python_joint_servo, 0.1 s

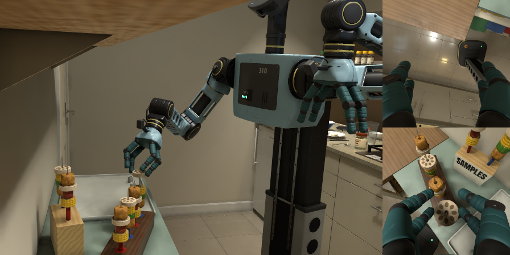R joints 19 29 -34 119 30 -75 101, 499 -77 208, 52 37 -77, 57 -82 0, 38, tips 19 -27 131, 19 27 131, -19 29 132, -19 -29 132. L joints 86 110 -57 125 -71 113 -70, 271 434 428, 0 0 -100, 0 -100 0, 112, tips 19 66 131, 19 -66 131, -19 -66 131, -19 66 131. Torso joints 873. Base. Camera 937 972 548, -50 -85 -18, -86 50 4
right.servo_j([0.328, 0.498, -0.588, 2.069, 0.527, -1.315, 1.754])
right.gripper.move(0.038)
right.move_thumb(0.019, -0.027, 0.131)
right.move_index(0.019, 0.027, 0.131)
right.move_middle(-0.019, 0.029, 0.132)
right.move_ring(-0.019, -0.029, 0.132)
left.servo_j([1.500, 1.917, -0.987, 2.186, -1.232, 1.969, -1.226])
left.gripper.move(0.112)
left.move_thumb(0.019, 0.066, 0.131)
left.move_index(0.019, -0.066, 0.131)
left.move_middle(-0.019, -0.066, 0.131)
left.move_ring(-0.019, 0.066, 0.131)
torso.move(0.873)
base.move(0.000, 0.000, 0.000)

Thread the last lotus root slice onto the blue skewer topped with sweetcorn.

right.servo_j([0.282, 0.498, -0.605, 2.021, 0.495, -1.232, 1.735])
right.move_middle(-0.019, 0.015, 0.129)
right.move_ring(-0.019, -0.015, 0.129)
